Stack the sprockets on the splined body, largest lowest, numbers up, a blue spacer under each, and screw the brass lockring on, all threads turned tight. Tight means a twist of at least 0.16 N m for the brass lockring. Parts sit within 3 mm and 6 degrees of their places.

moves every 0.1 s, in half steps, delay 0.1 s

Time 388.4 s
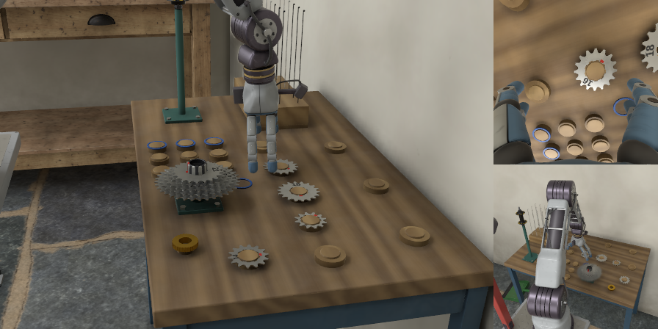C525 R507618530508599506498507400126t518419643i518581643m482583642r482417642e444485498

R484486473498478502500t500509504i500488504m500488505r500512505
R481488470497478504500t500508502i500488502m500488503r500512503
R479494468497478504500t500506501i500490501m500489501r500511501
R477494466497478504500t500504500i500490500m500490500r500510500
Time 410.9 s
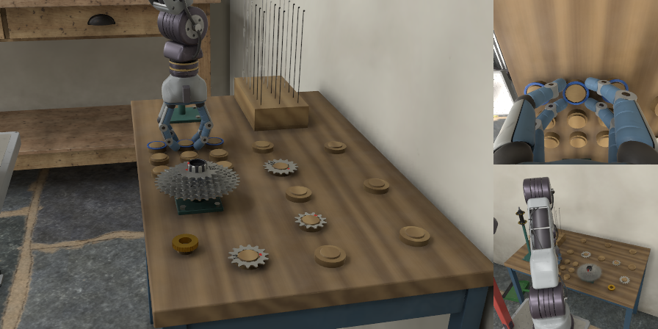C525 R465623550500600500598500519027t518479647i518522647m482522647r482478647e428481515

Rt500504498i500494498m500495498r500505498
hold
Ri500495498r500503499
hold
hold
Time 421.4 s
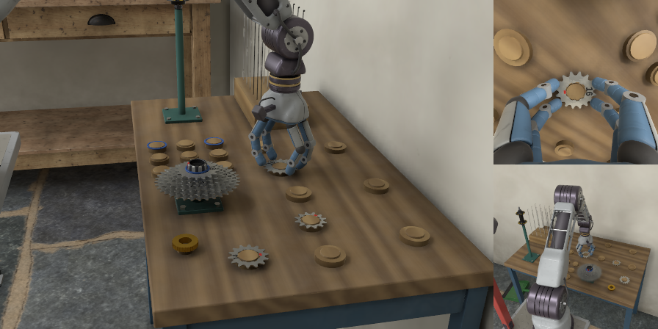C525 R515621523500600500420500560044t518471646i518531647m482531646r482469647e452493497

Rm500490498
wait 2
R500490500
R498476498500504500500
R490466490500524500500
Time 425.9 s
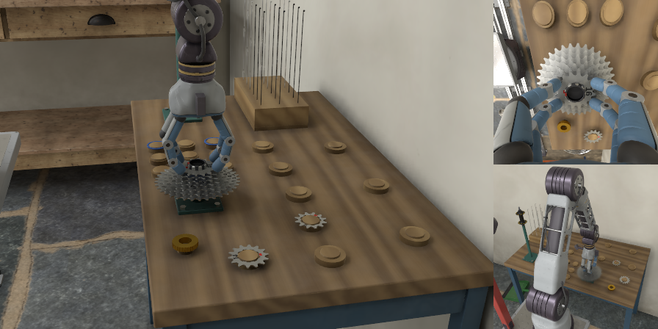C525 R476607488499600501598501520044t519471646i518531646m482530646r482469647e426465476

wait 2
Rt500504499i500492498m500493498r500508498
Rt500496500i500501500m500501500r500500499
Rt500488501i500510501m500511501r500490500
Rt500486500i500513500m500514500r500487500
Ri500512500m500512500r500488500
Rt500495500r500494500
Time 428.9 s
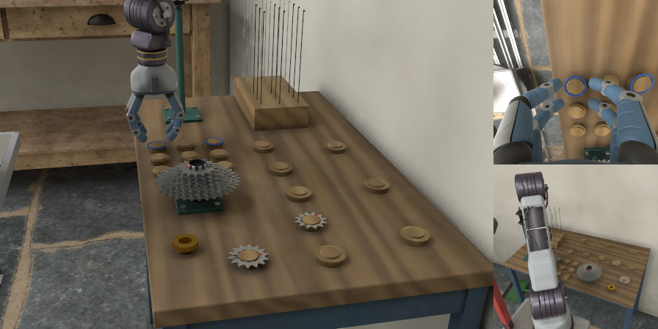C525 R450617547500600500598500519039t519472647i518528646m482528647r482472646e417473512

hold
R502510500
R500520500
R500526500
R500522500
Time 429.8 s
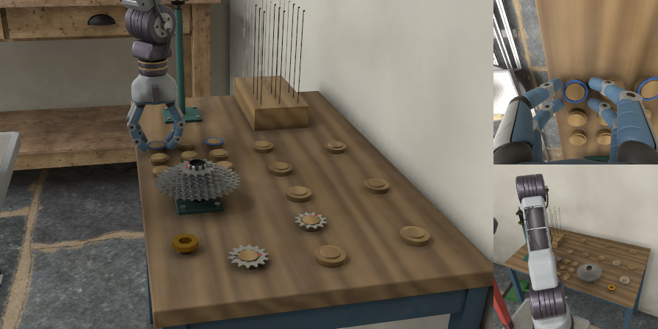C525 R450622547500600500598500519039t519473647i518528646m482528647r482472646e420476514

hold
Rt500503500i500497500m500496500r500503500
Rt500505500i500495500m500495500r500505500
Rt500505500m500495500
Rt500505500i500496500m500495500r500505500
Rt500505500i500496500m500495500r500505500
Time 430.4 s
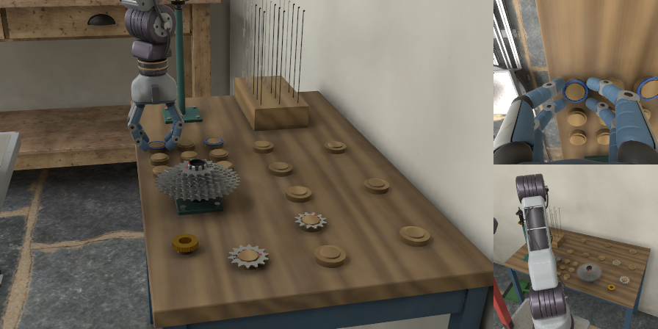C525 R450622547500600500598500519030t519478646i518523646m482523647r482477646e420476514

Rt500505500i500496500m500495500
Rt500505500i500496500m500495500r500505500
Rt500499500i500496500m500499500r500505500
Ri500495500
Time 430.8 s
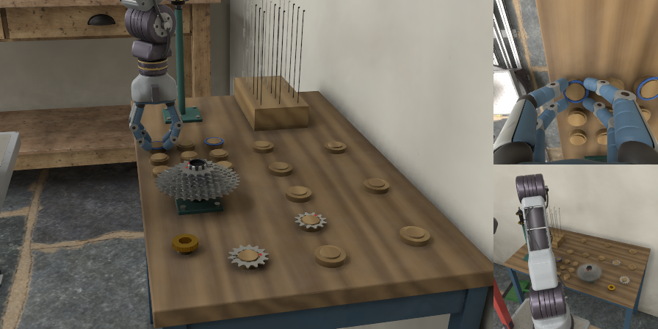C525 R450622547500600500598500519022t519482647i518520646m482519647r482481646e420476514

Ri500495500r500499500
Ri500495500r500499500
Ri500494500
Ri500494500
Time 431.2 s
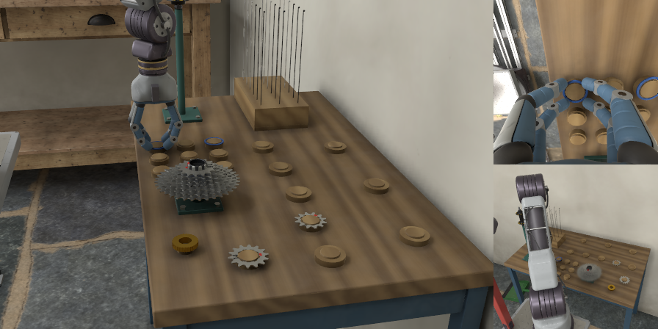C525 R450622547500600500598500519020t519480647i518517647m482519647r482481647e420476514

Ri500493500
Ri500493499
Ri500492499
Rt500502499i500493497m500496498r500505498
R498504498t500504499i500491496m500494498r500507498
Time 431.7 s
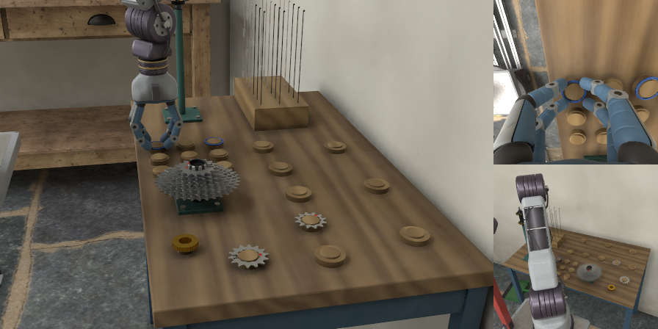C525 R450621547501600500598499519018t519480647i518514648m482519647r482480647e420475514

R498504498500500502500
hold
hold
R498492498
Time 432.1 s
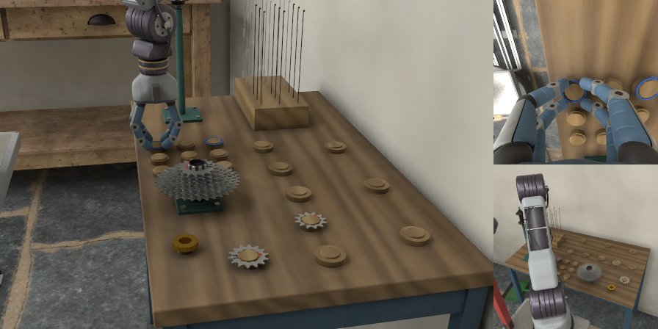C525 R450621547500600500598500519015t519483646i518514647m482515646r482480647e420475514

R499478496
R507466481500500500500
R519464463502500500500
R532466432504500501500
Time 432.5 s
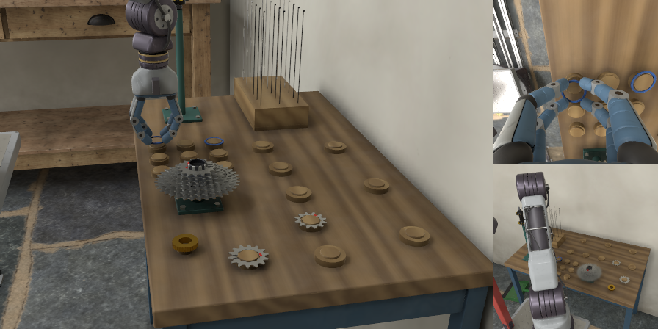C525 R452616543500600501598500519015t519482646i518514647m482515646r482480647e418472509

R541468412504500501500
R548468395
R551468391504500501500
R552468387
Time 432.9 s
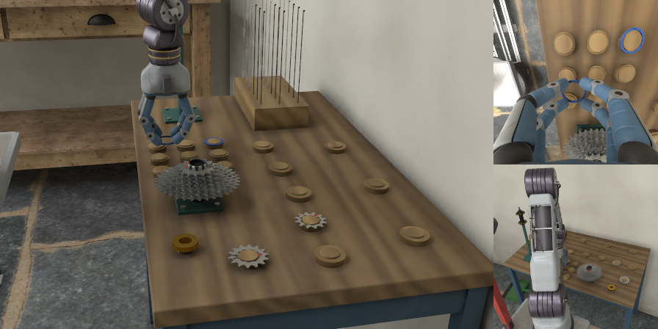C525 R461609523499600504598500519015t519482646i518514647m482515646r482480647e420466494

R552468387504500501500
R551468389
R551470391502500500500
R545476402502500500500
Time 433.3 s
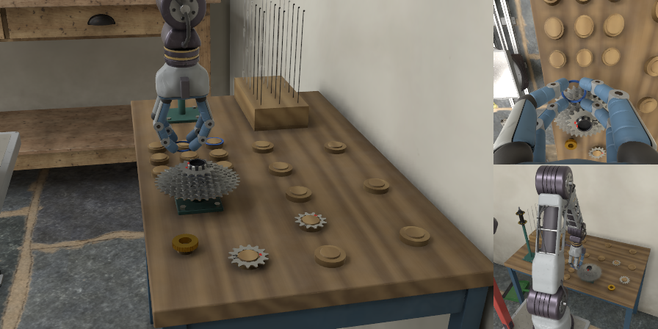C525 R471603501499600507598500519015t519482646i518514647m482515646r482480647e420463479

R538486419504500501500
R525502449
R513516474502500500500
R504516490
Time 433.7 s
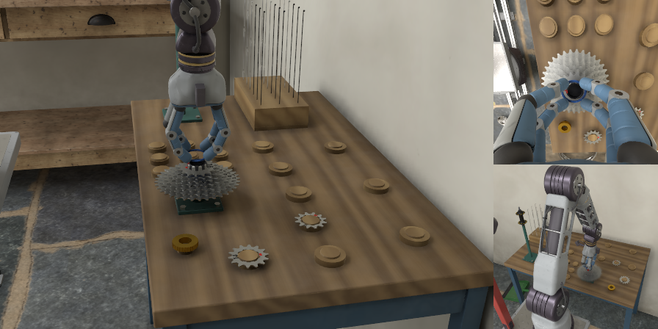C525 R477602489498600509598500519015t519482646i518514647m482515646r482480647e423464473

hold
hold
hold
hold
R500502500502500502500
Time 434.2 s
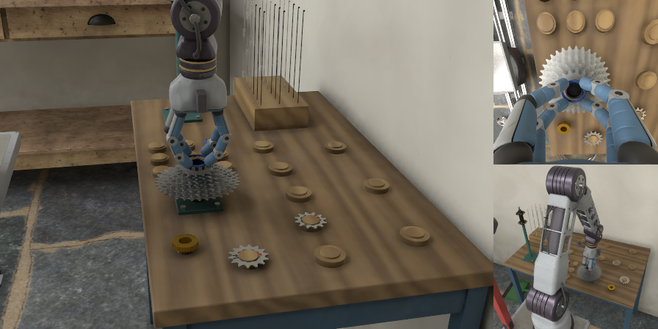C525 R477603488498600509598500519015t519482646i518514647m482515646r482480647e424464473

R502504498504500503500
R502506498504500503500
R502504500
R501502504
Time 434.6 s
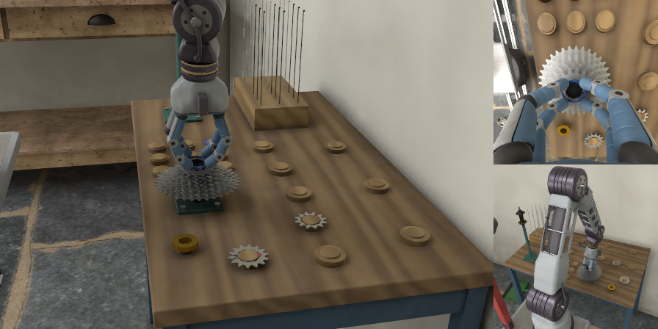C525 R477604488497599511598501519015t519482646i518514647m482515646r482480647e425465472

R499500504
R499500504496500499500
R501500504492500499500
R502502502490500498500
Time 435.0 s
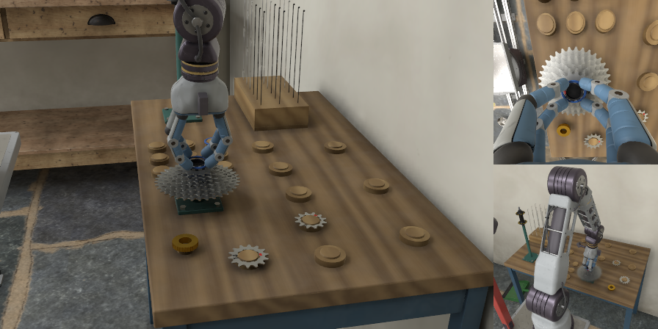C525 R477604489497600509598501519014t519483646i518513647m482515646r482479647e425465473

R500502502492500499500
R500502502494500499500
hold
R500500500
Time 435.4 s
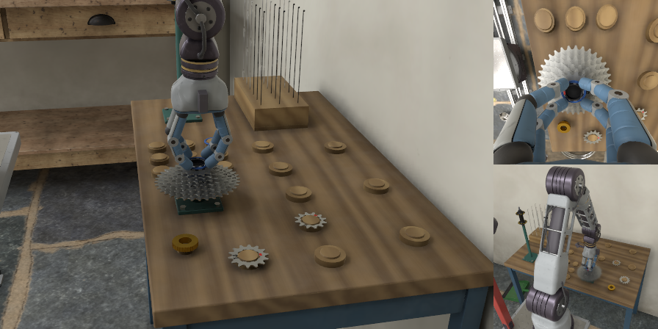C525 R477605489498600504598501519014t519482646i518513647m482515646r482479647e425465475

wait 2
Rt500500499i500495498m500499500r500506498
Rt500495500i500504499m500505500r500500498
Rt500490501i500513500m500512501r500494499
Rt500489501i500516500m500514501r500491500
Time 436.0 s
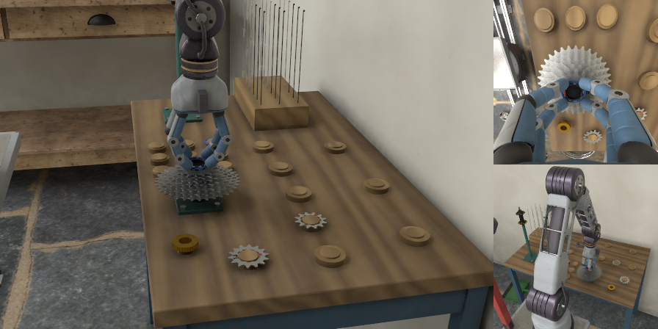C525 R477605489498600504598501519019t519480646i518515647m482517646r482479647e425465475

hold
hold
hold
hold
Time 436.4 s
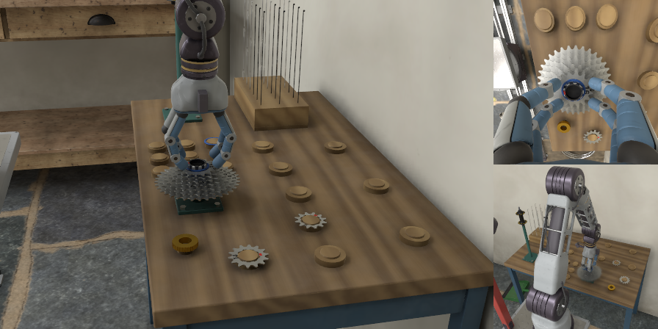C525 R477605489498600504598501519042t519471647i518529647m482529647r482471647e425465475

hold
hold
R500488500500526500500t500497500i500503500m500503500r500497500
R501478496500554500500t500493500i500507500m500507500r500493500
R505474485498582500500t500493500i500508500m500508500r500492500
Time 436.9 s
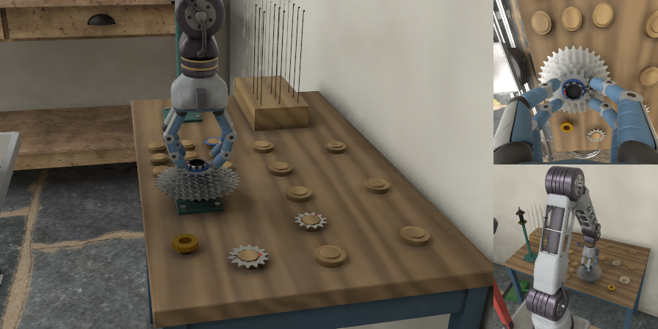C525 R477602489499600505600501502048t519467647i518532647m482532647r482468647e423464474

R514480468498598500500
R523494451498608500500m500503500
R531512436498610500500r500499500
R534526429498608502500
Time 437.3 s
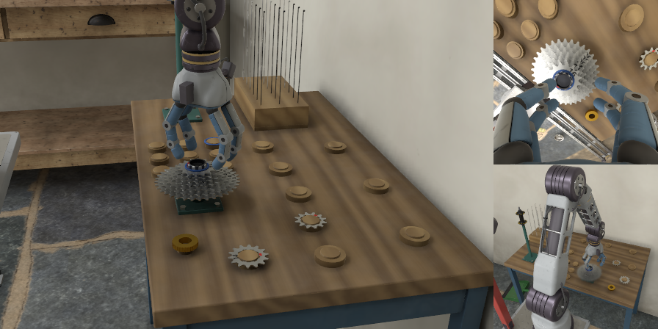C525 R481601479502600503576501435058t519463647i518537647m482537647r482463647e423463470

R535528425498608502500
R535530423498608502500
R535530423498610502500
R535532423498610502500
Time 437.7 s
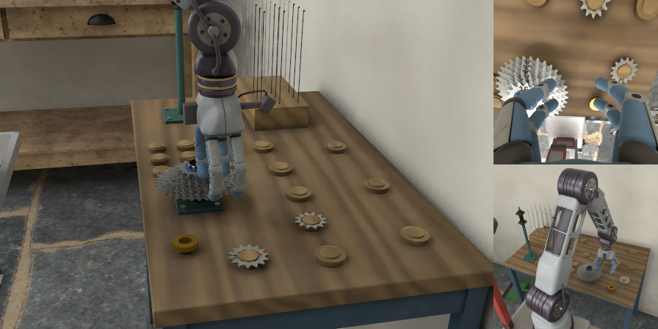C525 R488606466502600501519501402058t519463647i518538647m482537647r482463647e429467465

R535530425498608502500
R532528428498608502500
R529526436500608500500
R525524447500610500500
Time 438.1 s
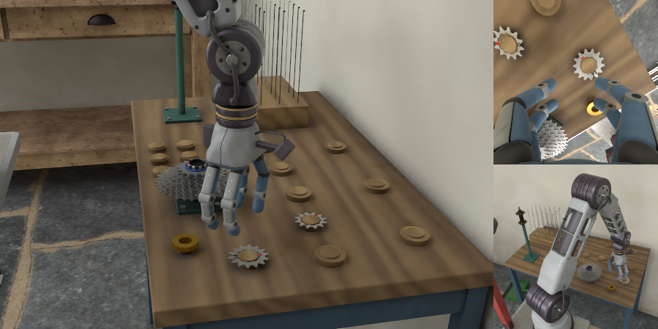C525 R495613449501600500438500422058t519463647i518538647m482537647r482463647e439474456

R519520459500606502500
R513516474500592502500
R507514485500572500500
R503508494498542500500
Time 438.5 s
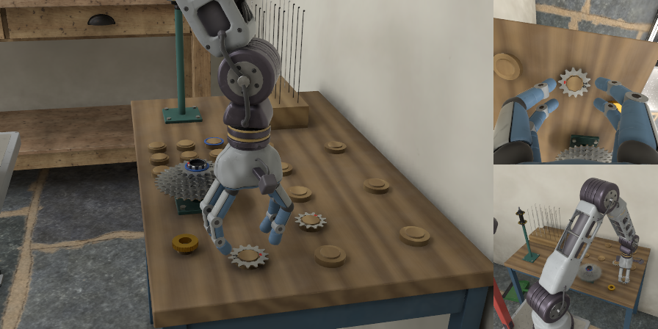C525 R498616443500600500404500471058t519463647i518538647m482537647r482463647e443477452

hold
R500500500500502500500
hold
hold
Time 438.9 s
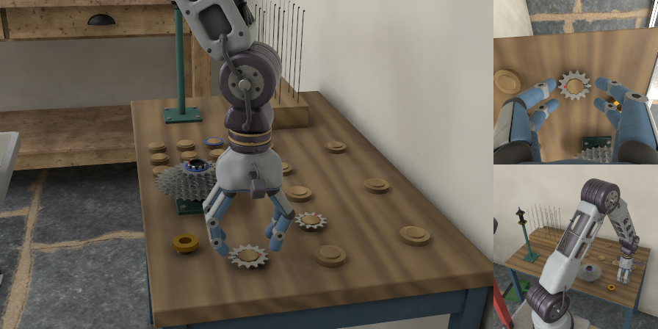C525 R498617442500600500401500483058t519463647i518538647m482537647r482463647e444478452

hold
R502510500
R502520500
R502526500
R500522500
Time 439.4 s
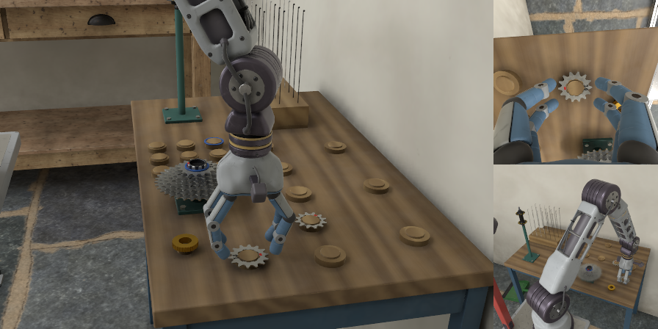C525 R499619442500600500402500483058t519463647i518538647m482537647r482463647e446480452

R500514500
hold
hold
hold
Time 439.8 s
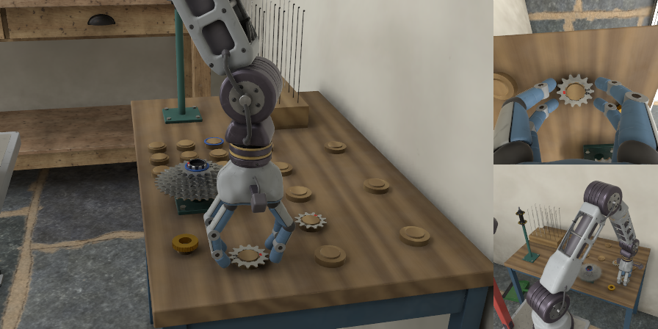C525 R499622442500600500402500483058t519463647i518538647m482537647r482463647e447481451

hold
Rt500504500i500496500m500496500r500504500
Rt500505500i500495500m500495500r500505500
Rt500505500i500495500m500495500r500505500
Rt500505500i500495500m500495500r500505500
Rt500505500i500495500m500495500r500506500
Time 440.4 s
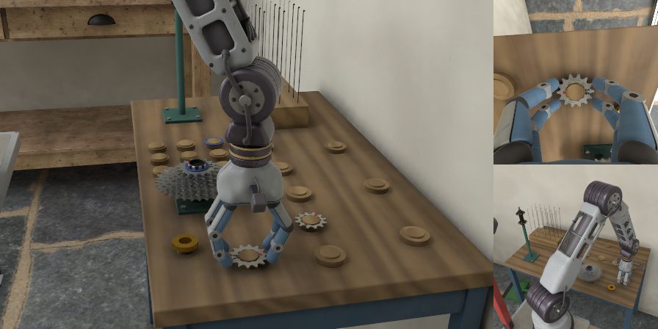C525 R499622442500600500402500483047t519469647i518532647m482532647r482468647e447481451

Rt500505500i500494500m500495500r500506500
Rt500501500i500494500m500495500r500506500
Ri500500499m500495500r500501500
Rt500504499i500495499m500496499r500505499
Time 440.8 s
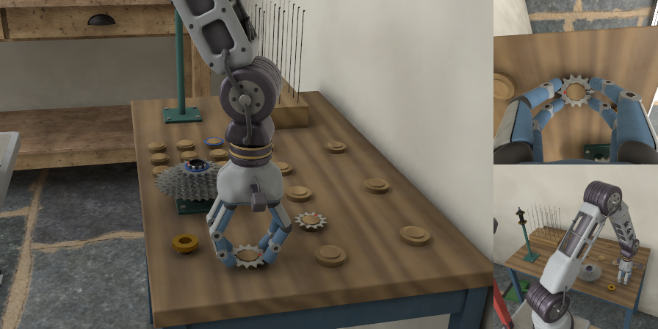C525 R499622442500600500402500483041t519471647i518529647m482527647r482472647e447481451

Rt500509498i500489497m500491497r500511497
Rm500490497r500512497
hold
hold
R500490500
